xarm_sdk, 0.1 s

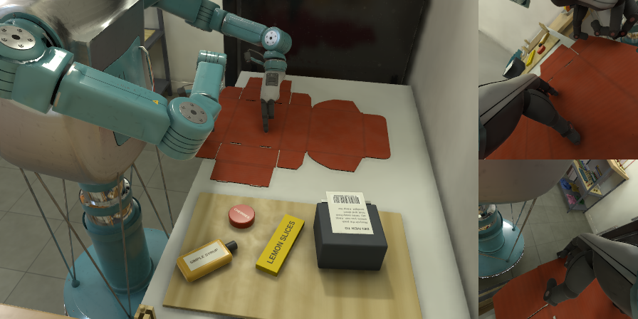R 267 144 15, 16 -23 -96, -53 80 -28, 34, tips 15 13 110, 15 80 110, 6 44 74. L 432 238 14, 1 -2 -100, -8 100 -2, 63, tips 16 7 124, 16 -98 126, 6 -44 72. Base. Camera 548 -770 675, -15 76 -63, 98 19 -1
right.set_servo_cartesian([267.4, 144.1, 15.4, -163.7, 0.1, -146.6])
right.set_gripper_position(298)
right.move_thumb(15.0, 13.2, 109.6)
right.move_index(15.2, 80.1, 110.2)
right.move_middle(6.1, 43.7, 74.0)
left.set_servo_cartesian([432.5, 238.2, 14.2, -179.0, 0.5, -175.5])
left.set_gripper_position(558)
left.move_thumb(16.3, 7.2, 123.9)
left.move_index(15.5, -97.7, 126.2)
left.move_middle(6.3, -44.0, 72.0)
base.move(0.0, 0.0, 0.0)

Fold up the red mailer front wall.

right.set_servo_cartesian([266.4, 144.8, -5.6, -163.1, 0.0, -145.1])
right.set_gripper_position(301)
right.move_thumb(14.9, 13.0, 109.6)
right.move_index(15.0, 79.9, 110.2)
right.move_middle(6.1, 44.0, 74.0)
left.set_servo_cartesian([431.8, 240.4, 0.9, -179.2, 0.1, -175.3])
left.set_gripper_position(425)
left.move_thumb(15.3, -3.9, 127.2)
left.move_index(15.5, -89.5, 128.3)
left.move_middle(6.3, -44.0, 69.0)
base.move(0.1, 0.0, 0.0)
